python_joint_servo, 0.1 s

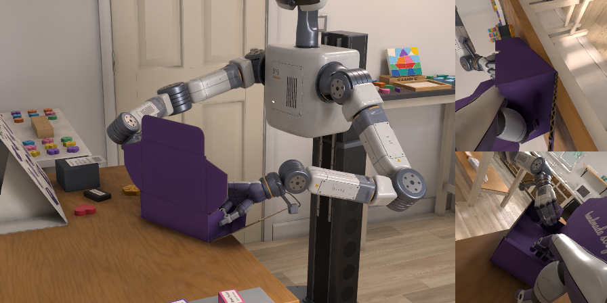R joints 76 5 -78 44 117 -75 -79, 610 61 868, -4 13 -99, -33 94 14, 71, tips 15 8 124, 21 98 126, 4 90 125, -12 88 122, -27 87 110. L joints -1 44 -5 116 56 -37 -83, 565 288 864, 87 18 -47, -21 98 0, 0, tips 14 -40 124, 20 -52 125, 2 -51 124, -12 -49 121, -28 -49 109. Torso joints 649. Base. Camera 1378 1544 1493, -53 -80 -28, -83 55 0
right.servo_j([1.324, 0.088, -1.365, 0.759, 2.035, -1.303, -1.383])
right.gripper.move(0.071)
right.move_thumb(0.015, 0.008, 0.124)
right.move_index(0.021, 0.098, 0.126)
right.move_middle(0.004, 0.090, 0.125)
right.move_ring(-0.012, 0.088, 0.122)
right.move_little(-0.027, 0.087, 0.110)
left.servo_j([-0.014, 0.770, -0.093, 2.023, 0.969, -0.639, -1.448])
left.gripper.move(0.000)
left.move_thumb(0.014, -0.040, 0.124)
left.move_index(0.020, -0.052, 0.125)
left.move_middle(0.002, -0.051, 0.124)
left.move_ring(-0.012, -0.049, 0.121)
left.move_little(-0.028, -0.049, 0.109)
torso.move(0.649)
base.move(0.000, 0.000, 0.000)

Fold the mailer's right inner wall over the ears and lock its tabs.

right.servo_j([1.332, 0.064, -1.384, 0.740, 2.016, -1.308, -1.376])
right.gripper.move(0.062)
right.move_thumb(0.015, 0.011, 0.125)
right.move_index(0.020, 0.088, 0.125)
right.move_middle(0.004, 0.087, 0.125)
right.move_little(-0.027, 0.088, 0.109)
left.servo_j([-0.018, 0.778, -0.100, 2.012, 0.992, -0.616, -1.476])
left.move_thumb(0.016, -0.068, 0.110)
left.move_index(0.020, -0.034, 0.117)
left.move_middle(0.004, -0.043, 0.120)
left.move_ring(-0.012, -0.045, 0.119)
